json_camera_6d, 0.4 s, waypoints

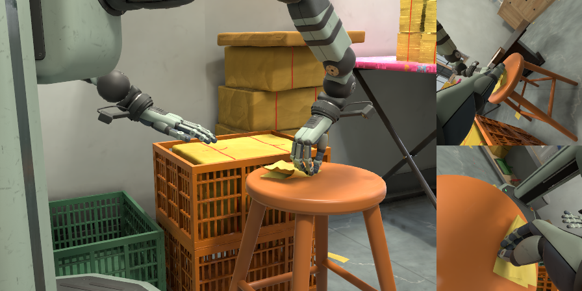R 205 52 1056, 4 97 23, -80 17 -57, 4, tips 12 31 105, 18 48 105, 3 48 105, -11 48 102. L -90 23 1033, 26 95 20, -94 20 27, 25, tips 47 -87 62, 22 -121 81, 4 -129 86, -15 -122 81. Camera 748, -2 -98 -22
{"right": {"position": [0.205, 0.052, 1.056], "rotation": [0.594, 0.168, -0.787, -0.804, 0.167, -0.571], "gripper": 0.004, "thumb": [0.012, 0.031, 0.105], "index": [0.018, 0.048, 0.105], "middle": [0.003, 0.048, 0.105], "ring": [-0.011, 0.048, 0.102]}, "left": {"position": [-0.090, 0.023, 1.033], "rotation": [-0.220, 0.256, -0.941, -0.941, 0.198, 0.274], "gripper": 0.025, "thumb": [0.047, -0.087, 0.062], "index": [0.022, -0.121, 0.081], "middle": [0.004, -0.129, 0.086], "ring": [-0.015, -0.122, 0.081]}}

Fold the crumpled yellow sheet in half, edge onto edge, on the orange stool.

{"right": {"position": [0.202, 0.039, 1.054], "rotation": [0.593, 0.167, -0.788, -0.804, 0.165, -0.571], "gripper": 0.005, "thumb": [0.012, 0.030, 0.105], "index": [0.018, 0.048, 0.105], "middle": [0.003, 0.047, 0.105], "ring": [-0.011, 0.049, 0.102]}, "left": {"position": [-0.090, 0.023, 1.033], "rotation": [-0.220, 0.256, -0.941, -0.941, 0.198, 0.274], "gripper": 0.025, "thumb": [0.047, -0.087, 0.062], "index": [0.022, -0.121, 0.081], "middle": [0.004, -0.129, 0.085], "ring": [-0.015, -0.122, 0.081]}}
